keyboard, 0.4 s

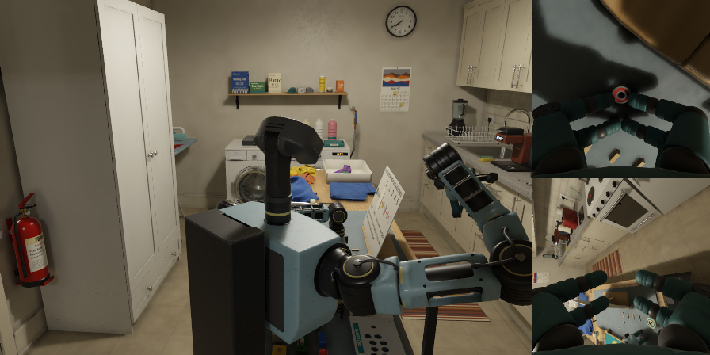R 546 346 1012, 61 61 50, -21 74 -64, 30, tips 19 -23 109, 19 23 109, -19 23 109, -19 -23 109. L 255 729 1356, 0 100 0, -41 0 91, 13, tips 19 15 109, 19 -15 108, -19 -7 109, -19 7 109. Base. Camera 738, 0 26 96, 100 1 0

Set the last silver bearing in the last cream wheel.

L> r2 x13 thumb 0 -3 -1 index 0 4 -2 middle 0 1 -3 ring 0 -1 -3
